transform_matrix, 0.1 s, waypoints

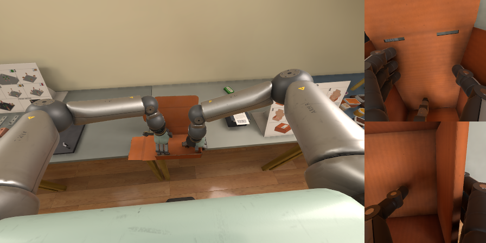R 443 -100 21, 16 -4 -99, -2 -100 4, 57, tips 0 -37 143, 23 38 147, 0 38 146, -23 38 146. L 463 57 25, 0 -10 -99, 97 -23 2, 91, tips 0 55 145, 23 -54 147, 0 -54 147, -23 -51 147. Base. Head -5 54. Camera 124 -6 712, 58 -5 -81, -8 -100 0
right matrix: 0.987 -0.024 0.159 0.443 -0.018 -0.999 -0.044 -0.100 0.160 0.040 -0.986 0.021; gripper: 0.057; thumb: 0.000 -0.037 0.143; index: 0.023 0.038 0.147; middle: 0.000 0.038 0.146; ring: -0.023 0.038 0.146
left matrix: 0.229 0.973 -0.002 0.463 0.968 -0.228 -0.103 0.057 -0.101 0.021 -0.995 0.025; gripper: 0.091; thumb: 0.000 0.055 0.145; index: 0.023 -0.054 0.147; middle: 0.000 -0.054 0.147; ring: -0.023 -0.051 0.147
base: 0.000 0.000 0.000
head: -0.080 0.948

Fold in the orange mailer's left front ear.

right matrix: 0.988 -0.032 0.153 0.444 -0.020 -0.996 -0.085 -0.104 0.155 0.081 -0.985 0.007; gripper: 0.043; thumb: 0.000 -0.032 0.144; index: 0.023 0.032 0.146; middle: 0.000 0.030 0.146; ring: -0.023 0.032 0.147
left matrix: 0.218 0.976 -0.004 0.463 0.971 -0.218 -0.099 0.079 -0.097 0.018 -0.995 0.029; gripper: 0.093; thumb: 0.000 0.056 0.144; middle: 0.000 -0.053 0.147; ring: -0.023 -0.057 0.146
head: -0.089 0.945
